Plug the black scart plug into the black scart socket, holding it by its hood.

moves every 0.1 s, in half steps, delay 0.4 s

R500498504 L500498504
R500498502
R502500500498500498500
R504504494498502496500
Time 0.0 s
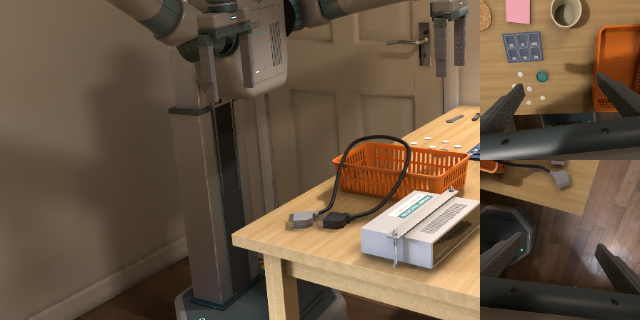C517 R489576612500600500444500417128e409496640 L623587667500600500444500417128e626537750

R509508486496502494500
R513512479494504492500e500510490 L498498502
R517516471493504488500e498514490
R522520463493504486500e497518488
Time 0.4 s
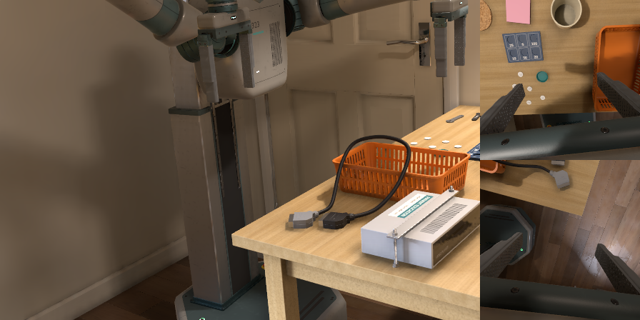C517 R489576612500600500444500417128e409496639 L623587667500600500444500417128e626537750

R526524457491506482500e495524486
R530528449489506477500e493528484
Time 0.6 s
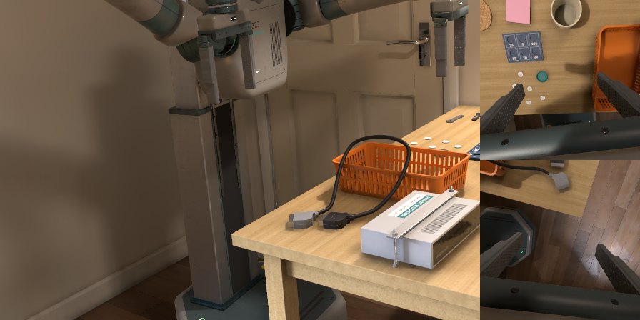C517 R490578610502600499443501418128e409497639 L623587667500600500444500417128e626537750

R533530444487506475500e491532482
R537532436485506473500e491536480
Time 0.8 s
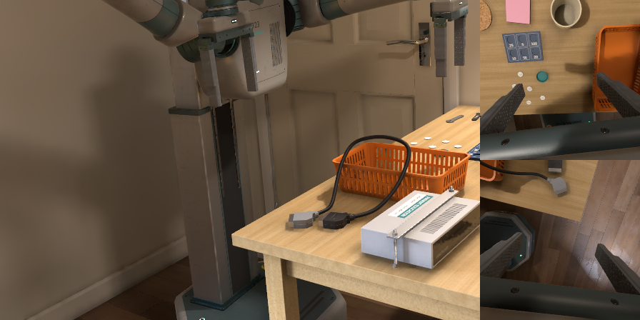C517 R492579608505600497442501418128e408498638 L623587667500600500444500417128e626537750

R539534430483506471500e491540478
R544536426481506469500e491544478
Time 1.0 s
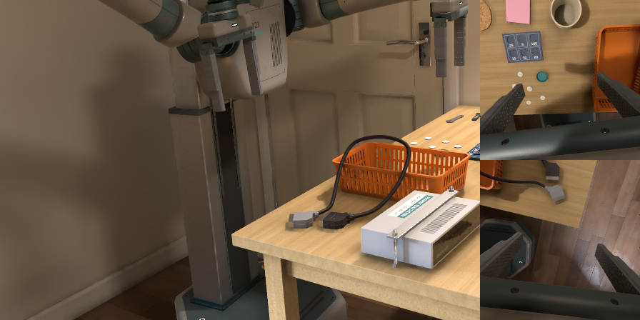C517 R494581604511599495441502419128e408500637 L623587667500600500444500417128e626537750

R546534422480506467500e489548477
R548534420478504465500e489552475
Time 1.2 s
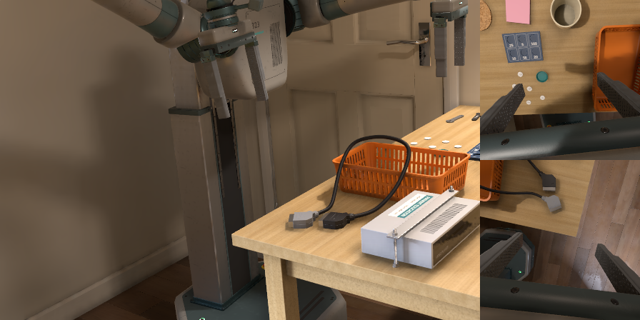C517 R497584599517598492440504420128e407503636 L623587667500600500444500417128e626536750

R552530416476502463500e489558473
R554526417474500461500
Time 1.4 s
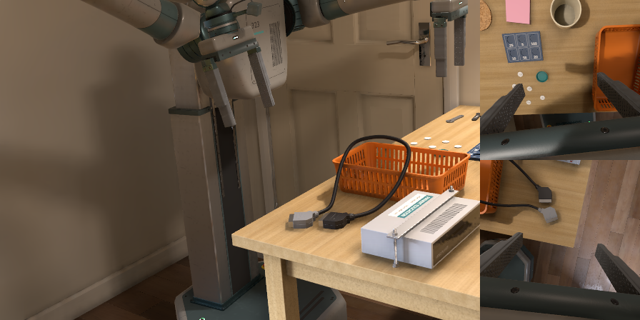C517 R499586595523597488439505421128e406504635 L623587667500600500444500417128e626537750

R558518417470496458500
R564508417466492456500
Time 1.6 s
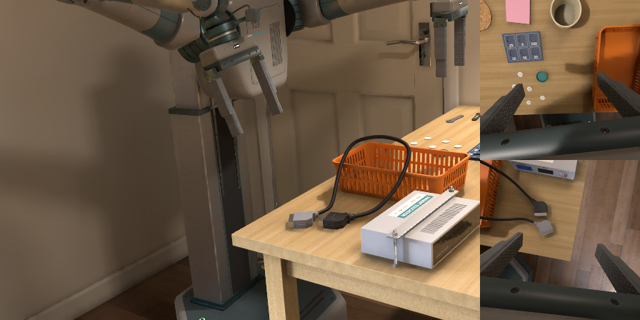C517 R503589588531594483438506422128e405508633 L623587667500600500444500417128e626537750

R570496423460486454500e493580472
R577482432454480454500e497584470
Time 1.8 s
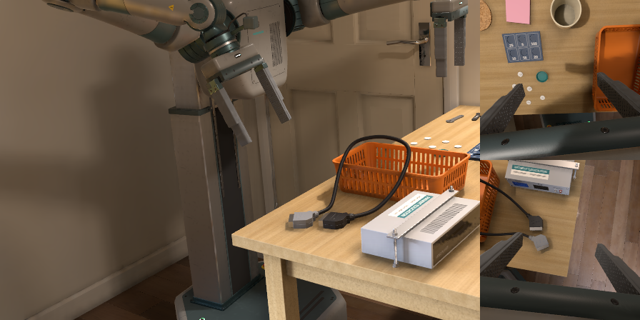C517 R507592581540589477438508422128e404512631 L623587667500600500444500417128e626536750

R583466444450474456500e499588470
R586452462446468457500
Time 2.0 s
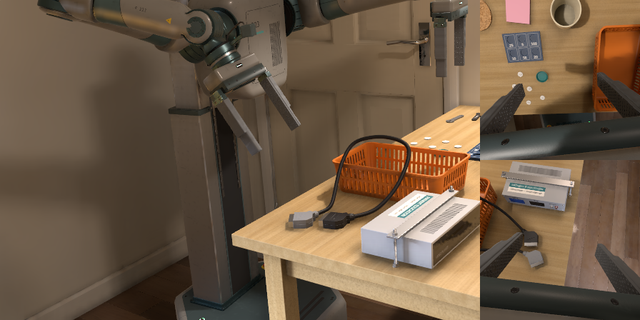C517 R512594574550582471440509421128e404517629 L623587667500600500444500417128e626537750

R589442480444464459500
R590434502442460461500
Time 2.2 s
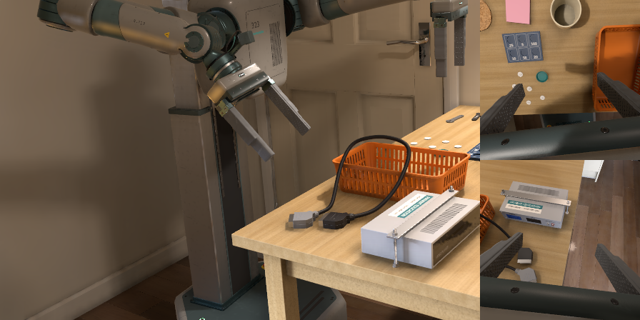C517 R517595568560572466443508418128e403523627 L623587667500600500444500417128e626537750

R591432522440458465500
R592432545440454467500e528582467
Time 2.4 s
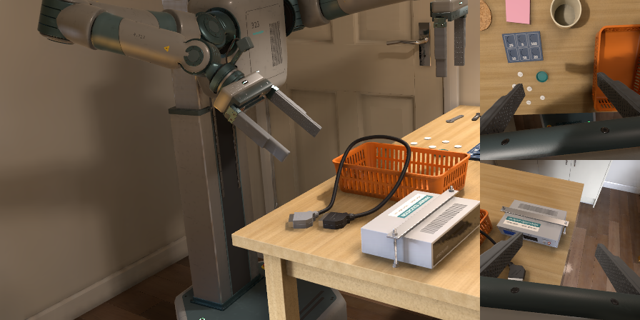C517 R525592561573556461452502413128e403533624 L623587667500600500444500417128e626537750

R591438564439450469500e536572466
R590448586439444473500e546564462
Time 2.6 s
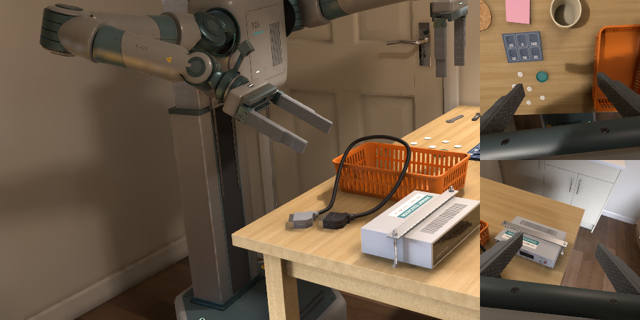C517 R531589560581544461458496409128e403536623 L623587667500600500444500417128e626537750

R583460606437440477500e554560463
R578474624437438481500
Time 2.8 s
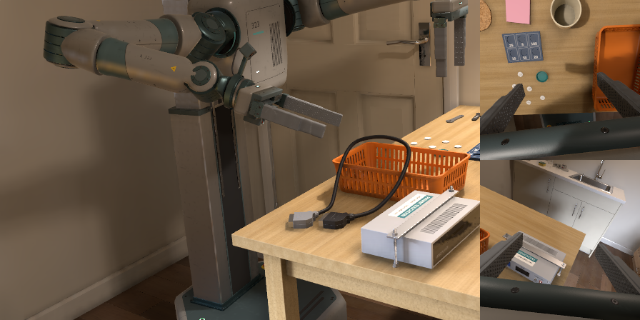C517 R540583561590526466471481406128e405545620 L623587667500600500444500417128e626537750

R568492635439436485500
R559508645440434489500e566546463 Le496502496
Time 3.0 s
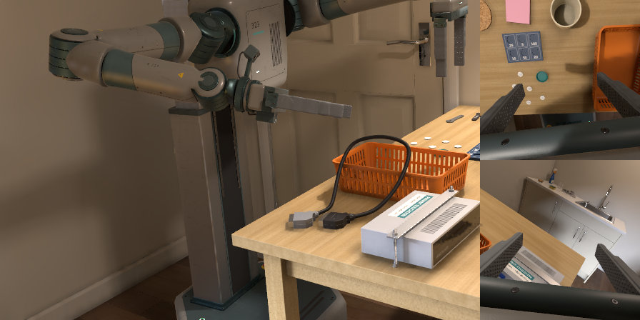C517 R546579565595516473479471407128e407548618 L623587667500600500444500417128e626537750

R547528648440432493500e570538463
R537542652438426497500e578528462
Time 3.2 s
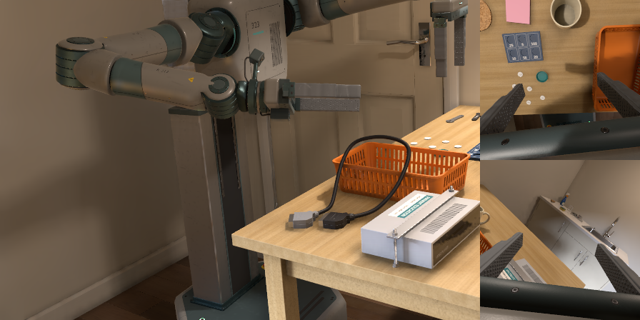C517 R553575572599506487491456411128e410553616 L623587667500600500444500417128e626537750

R527562651436424503500e584522462
R511576635438426507500e584510464
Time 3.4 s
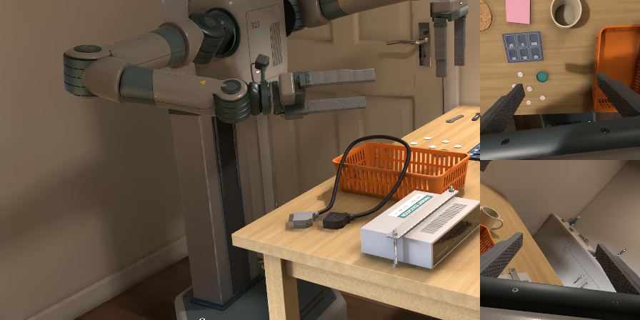C517 R560574585600500509507438422128e417559612 L623587667500600500444500417128e626537750

R496588616439430513500
R483594597439432517500
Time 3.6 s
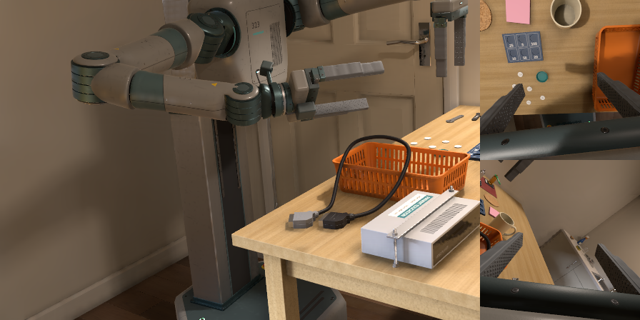C517 R564576596597501526518426435128e422561609 L623587667500600500444500417128e626537750

R474600575441436521500
R466602550443438525500e579486476
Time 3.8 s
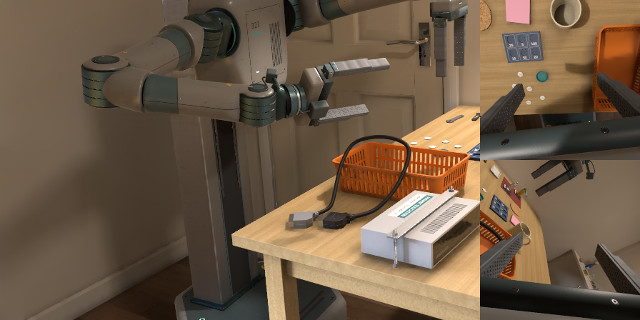C517 R566581608589507545530416454128e428562606 L623587667500600500444500417128e626537750

R459600528443442527500e579478478
R454592506443446529500
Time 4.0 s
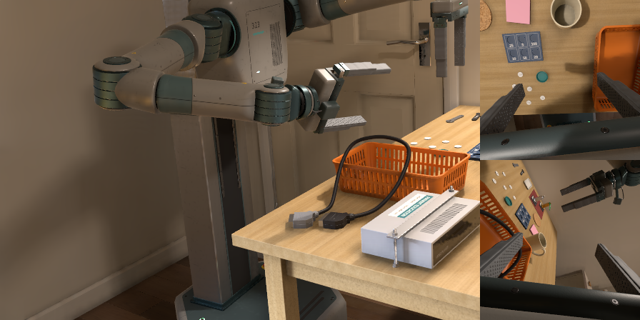C517 R566587615581516556537412470128e431562605 L623587667500600500444500417128e626537750

R449584485444450531500
R448574467444456533500
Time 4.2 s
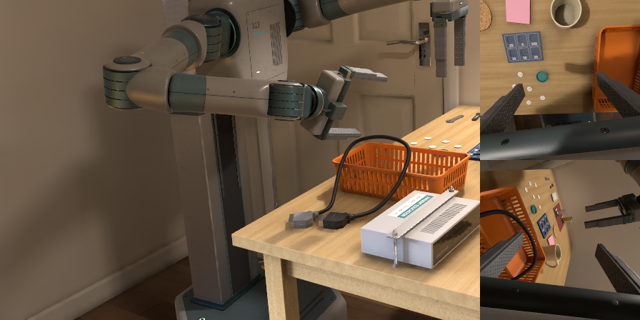C517 R564595622569530566545411493128e437563603 L623587667500600500444500417128e626537750

R446562453446460533500e567468489 Le496502492
R449550441448464536500e565464491
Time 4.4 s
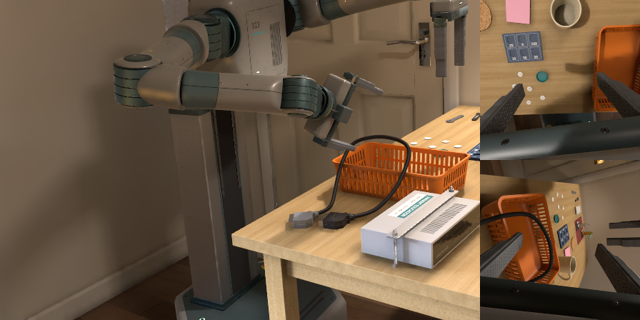C517 R561603625555545570551415515128e443561602 L623587667500600500444500417128e626537750

R449534431450468534500e560462493
R453522428454472534500e558466495
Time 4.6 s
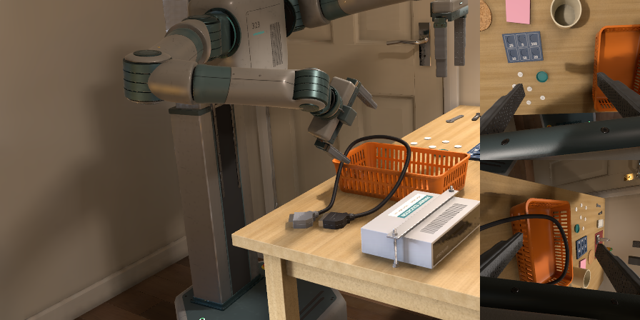C517 R556612624537563568554426540128e450558600 L623587667500600500444500417128e626537750

R456510426456476532500e552468497
R460502426458480530500e548468498
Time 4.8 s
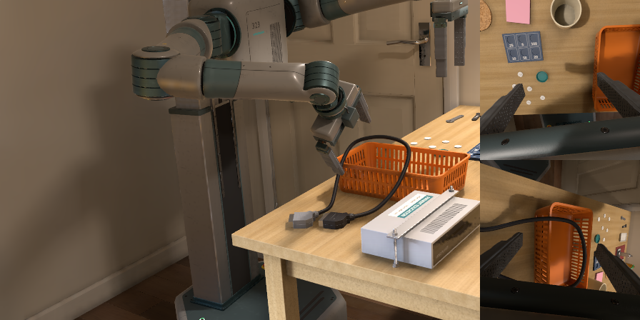C517 R552618620524576561555438556128e455556599 L623587667500600500444500417128e626537750

R463494430463484526500e540468500
R467488434467488524500
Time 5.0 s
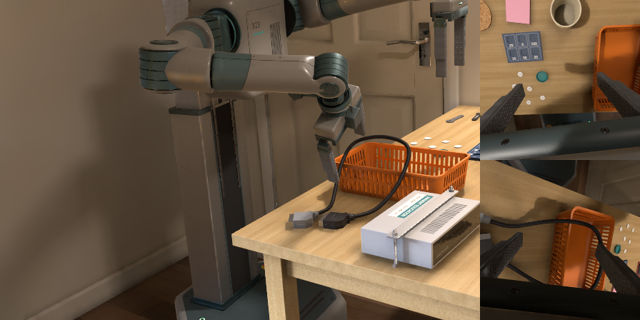C517 R549620616514583554555448566128e457554599 L623587667500600500444500417128e626536750

R473482441471490521500
R476480449473492519500
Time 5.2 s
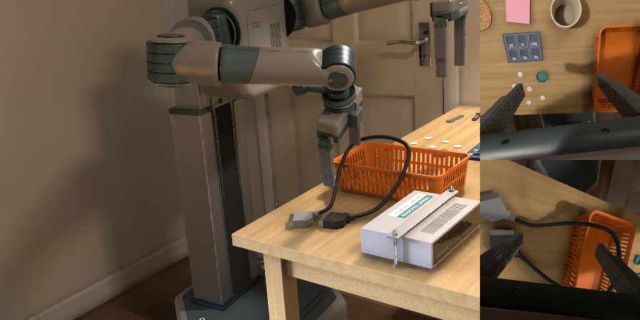C517 R545622608500591542553465577128e462550599 L623587667500600500444500417128e626536750

R480482459477492517500
R484482467481494513500
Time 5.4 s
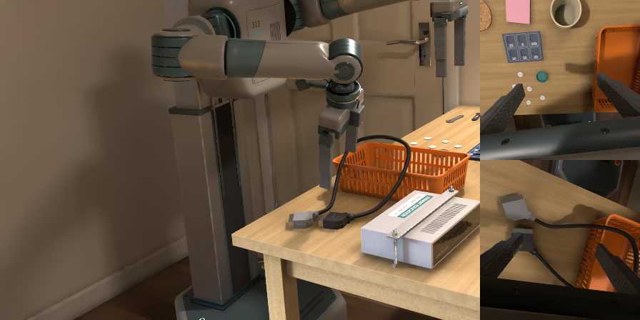C517 R542622603494594534552474581128e463549599 L623587667500600500444500417128e626536750

R487486477488496509500
R493490486492498506500
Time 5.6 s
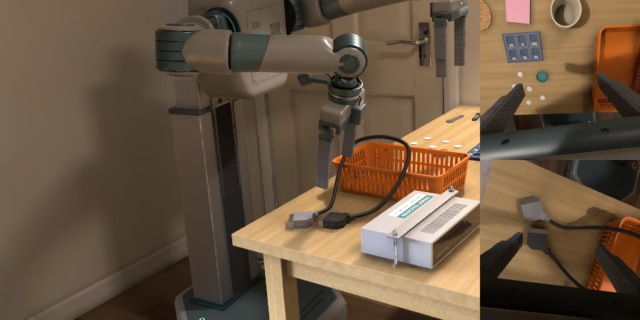C517 R540621598487596526551484584128e466547599 L623587667500600500444500417128e626536750

hold
R498496498
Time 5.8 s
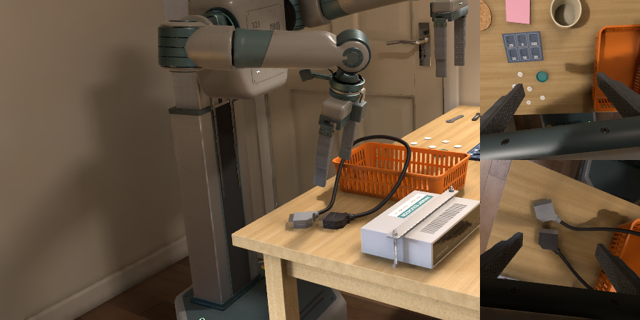C517 R538619593481597518549494587128e468544599 L623587667500600500444500417128e626536750

hold
hold
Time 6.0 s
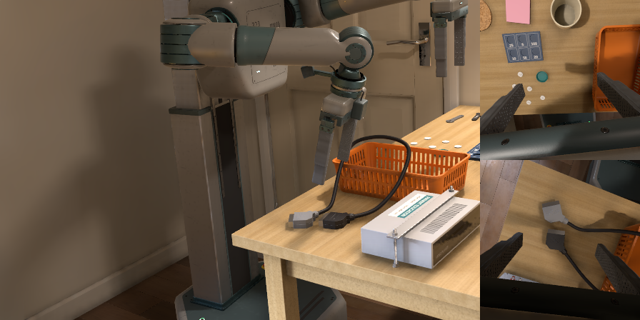C517 R537618591478597514549498587128e468544599 L623587667500600500444500417128e626536750

hold
hold
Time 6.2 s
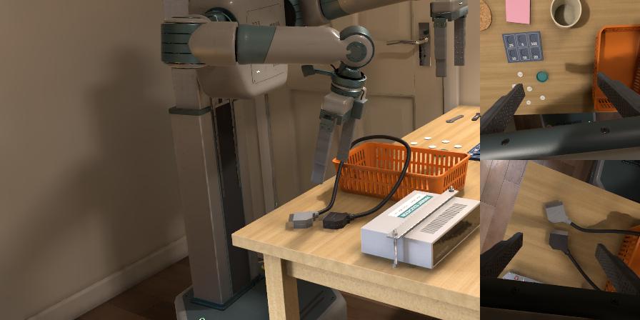C517 R537618590478597513548499587128e468544599 L623587667500600500444500417128e626536750

R500496504
R500494506
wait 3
R498506504500500500460
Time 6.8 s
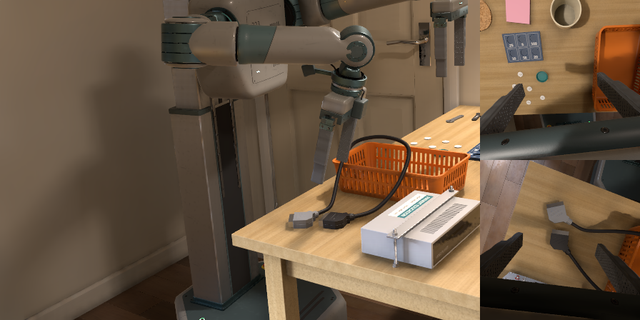C517 R537618590477597513548500587128e469544599 L623587667500600500444500417128e626536750

R498518504500500500460
R498540504500500500460
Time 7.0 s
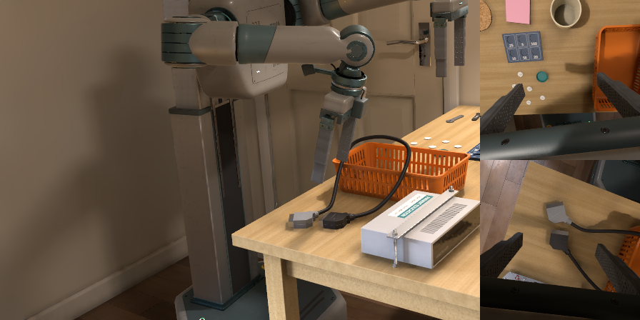C517 R537617590477597513548500587128e469544599 L623587667500600500444500417128e626536750

R498560506500500500474
R496576506
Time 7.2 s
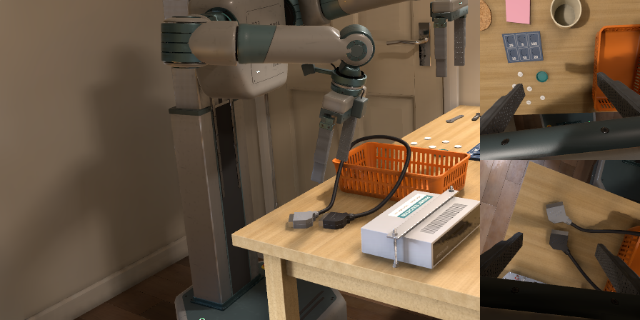C517 R537617591477597513548500587127e469544599 L623587667500600500444500417128e626536750

R498582506498500500500e512528499
R498580504
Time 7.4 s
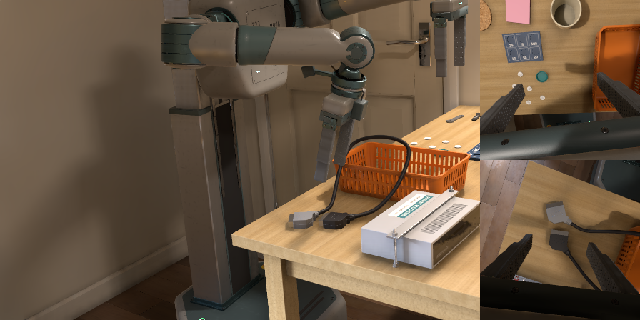C517 R537619591477597513548500587088e468544599 L623587667500600500444500417128e626536750

R498572504
R498560504
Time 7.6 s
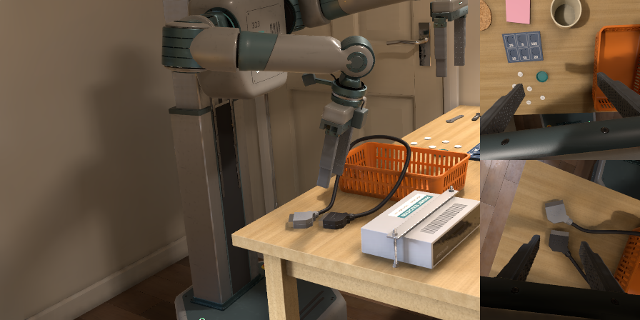C517 R537626591477596513548500587070e469547599 L623587667500600500444500417128e626536750

R498550504
R498542504
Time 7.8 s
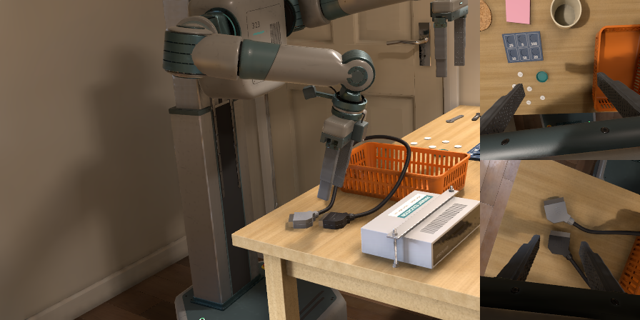C517 R536633591477597513548500587070e470549599 L623587667500600500444500417128e626537750

R498536502
R500526502
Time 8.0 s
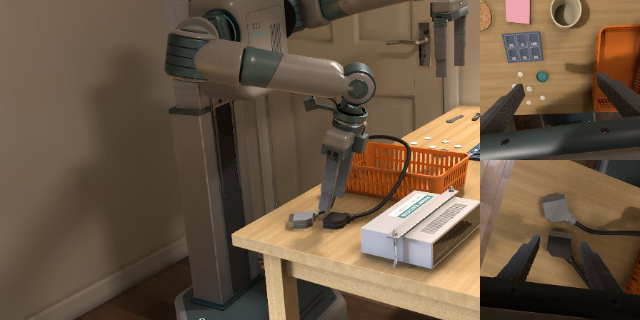C517 R536637591477596513548500587070e470550599 L623587667500600500444500417128e626537750

R500518502
hold
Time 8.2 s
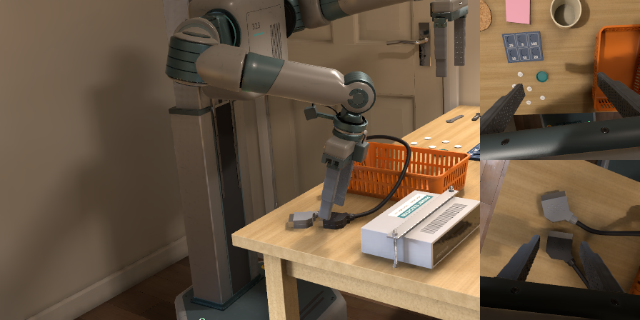C517 R536642591477597512548500587070e471553598 L623587667500600500444500417128e626537750

hold
hold
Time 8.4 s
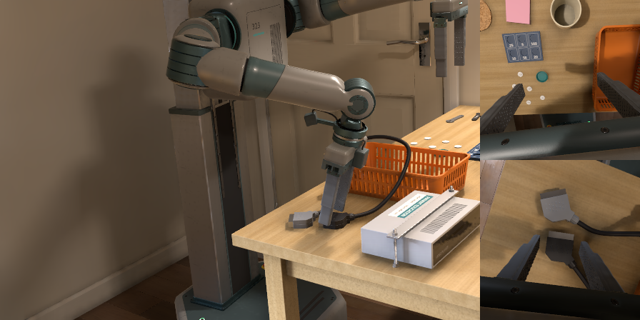C517 R536645591477597512548500587070e471554598 L623587667500600500444500417128e626537750

hold
hold
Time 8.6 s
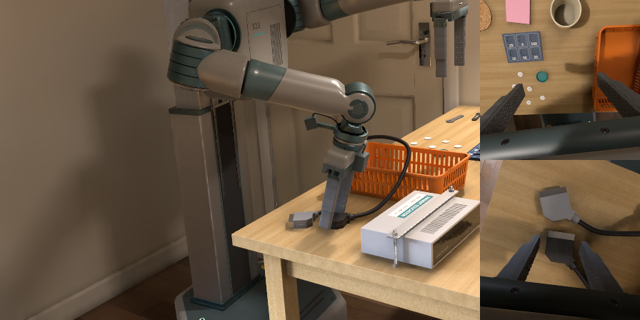C517 R536646591477597512548500587070e471555598 L623587667500600500444500417128e626537750

R502498502
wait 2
R500496502
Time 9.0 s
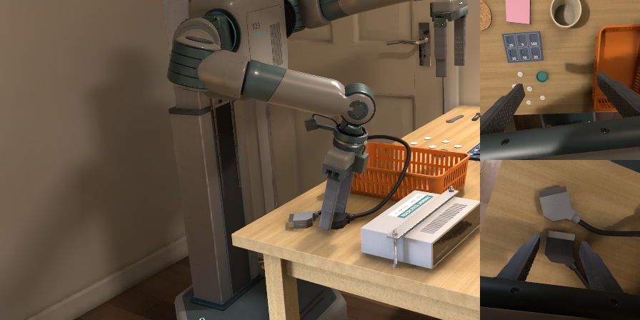C517 R536647591477597512548500587070e471555598 L623587667500600500444500417128e626537750

hold
hold
hold
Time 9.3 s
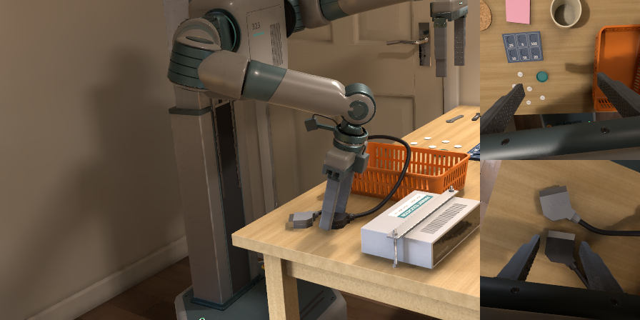C517 R536647591477597512548500587070e472555598 L623587667500600500444500417128e626537750

R500498502500500500460
R500498502500500500460
R500498504500500500460
R498498504500500500490
